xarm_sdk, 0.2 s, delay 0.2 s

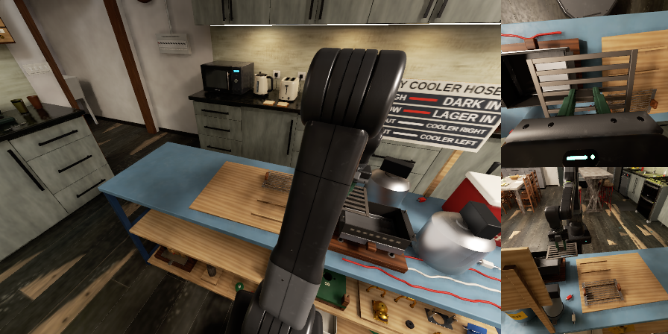R 498 -168 1040, 6 4 -100, 10 99 5, 32. Base. Camera -83 21 1517, 79 20 -58, 25 -97 0
arm.set_servo_cartesian([498.1, -168.2, 1039.5, 177.1, 3.3, 173.9])
arm.set_gripper_position(245)
base.move(0.0, 0.0, 0.0)

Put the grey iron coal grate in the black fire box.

arm.set_servo_cartesian([487.1, -261.0, 1033.7, 176.1, 4.9, 173.5])
arm.set_gripper_position(2)
base.move(-0.1, -0.2, 0.0)
